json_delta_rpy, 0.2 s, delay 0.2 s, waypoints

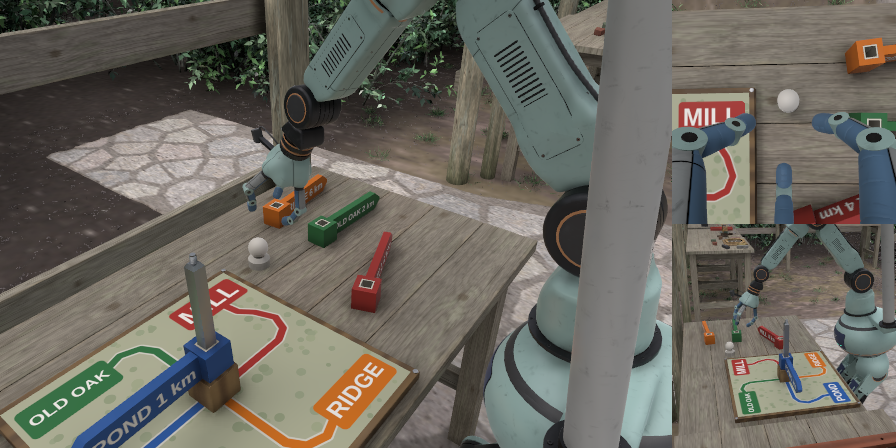R 555 -6 914, 42 2 -91, -46 -86 -23, 65, tips 0 -40 146, 35 20 147, -35 20 147. Base. Camera -99 651 1434, 51 -68 -52, -80 -60 1

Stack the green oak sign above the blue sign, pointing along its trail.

{"arm": {"position": {"x": -6.1, "y": -163.7, "z": -41.9}, "rotation": {"roll": 11.8, "pitch": 6.5, "yaw": -39.0}, "grip": 0.46, "index": {"index_x": -0.4, "index_y": 0.3, "index_z": 0.1}, "middle": {"middle_x": 0.0, "middle_y": -0.1, "middle_z": 0.1}}, "base": {"forward": 0.5, "left": -0.2, "turn_left": 0.0}}
